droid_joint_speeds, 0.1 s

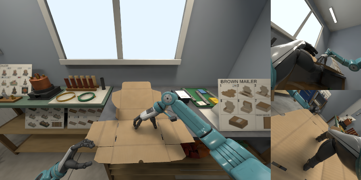R joints 70 18 -43 76 77 -85 -49, 576 -60 815, 1 4 -100, 0 100 4, 96, tips 15 -12 123, 21 104 125, 4 107 125. L joints 9 12 15 84 132 -83 -49, 431 203 812, -1 -100 5, -71 -3 -70, 50, tips 15 -14 124, 21 -79 125, 4 -79 126. Torso joints 180. Base. Head 0 29. Camera 214 0 1259, 88 0 -48, 0 -100 0

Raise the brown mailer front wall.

[0.00, 0.00, 0.00, -0.01, 0.00, 0.00, -0.01, 0.00, 0.000, 0.000, 0.000, 0.000, 0.000, 0.000, 0.000, 0.000, 0.000, -0.05, -0.14, -0.30, 0.16, -0.05, 0.26, -0.18, 0.48, 0.000, 0.000, 0.000, 0.000, 0.000, 0.000, 0.000, 0.000, 0.000, 0.001, 0.000, 0.000, 0.00, 0.00, 0.00]
